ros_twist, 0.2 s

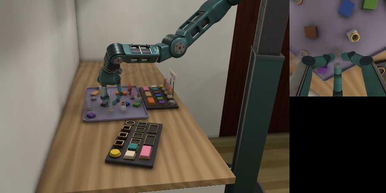R 523 315 58, 0 -1 -100, -78 63 0, 17, tips 0 -15 151, 15 9 151, -15 8 151. Base. Camera 90 1280 510, 25 -89 -37, -96 -28 2

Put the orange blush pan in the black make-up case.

twist: {linear: {x: 0.000, y: 0.003, z: -0.035}, angular: {x: 0.00, y: 0.00, z: 0.00}}
gripper: {position: 0.018}
thumb: {thumb_x: 0.000, thumb_y: -0.017, thumb_z: 0.019}
index: {index_x: 0.017, index_y: 0.011, index_z: 0.023}
middle: {middle_x: -0.017, middle_y: 0.011, middle_z: 0.026}
cmd_vel: {linear: {x: 0.000, y: 0.000}, angular: {z: 0.00}}
